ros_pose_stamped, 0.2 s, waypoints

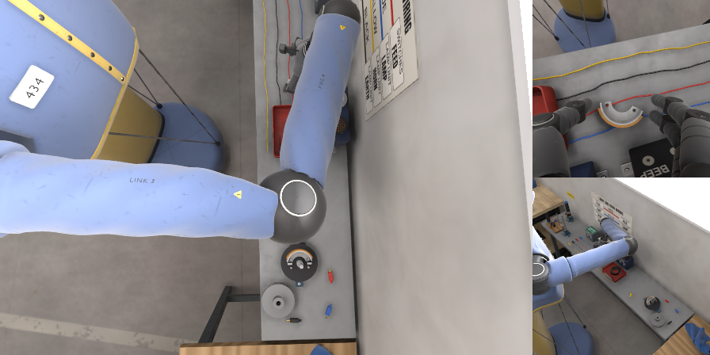R 516 330 37, -26 5 -96, -6 100 7, 96, tips 0 -59 177, 15 59 178, -15 59 178. Base. Camera 577 -102 1009, -3 8 -100, 94 33 0
pose: {position: {x: 0.5163, y: 0.3301, z: 0.0372}, orientation: {x: 0.032, y: -0.991, z: -0.029, w: 0.130}}
gripper: {position: 0.0958}
thumb: {thumb_x: 0.0000, thumb_y: -0.0593, thumb_z: 0.1767}
index: {index_x: 0.0152, index_y: 0.0586, index_z: 0.1780}
middle: {middle_x: -0.0152, middle_y: 0.0593, middle_z: 0.1782}
base: {forward: 0.0000, left: 0.0000, turn_left: 0.000}

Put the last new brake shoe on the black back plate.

pose: {position: {x: 0.5164, y: 0.3303, z: 0.0278}, orientation: {x: 0.032, y: -0.991, z: -0.030, w: 0.129}}
gripper: {position: 0.0960}
thumb: {thumb_x: 0.0000, thumb_y: -0.0598, thumb_z: 0.1767}
index: {index_x: 0.0152, index_y: 0.0580, index_z: 0.1780}
middle: {middle_x: -0.0152, middle_y: 0.0588, middle_z: 0.1782}
base: {forward: 0.0000, left: -0.0001, turn_left: -0.001}
